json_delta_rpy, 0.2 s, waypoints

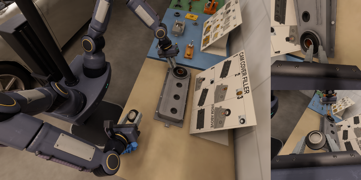R 439 -167 176, 8 92 -37, 85 13 51, 55. L 555 256 112, 51 -14 -85, -84 16 -52, 14. Base. Camera 524 -397 739, -17 53 -83, 95 31 0

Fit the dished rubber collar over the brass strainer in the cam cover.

{"right": {"position": {"x": 3.1, "y": 17.0, "z": 9.2}, "rotation": {"roll": 5.9, "pitch": -11.5, "yaw": 8.2}, "grip": 0.41}, "left": {"position": {"x": -28.7, "y": -31.0, "z": 30.2}, "rotation": {"roll": -7.8, "pitch": 7.7, "yaw": -4.7}, "grip": 0.38}}
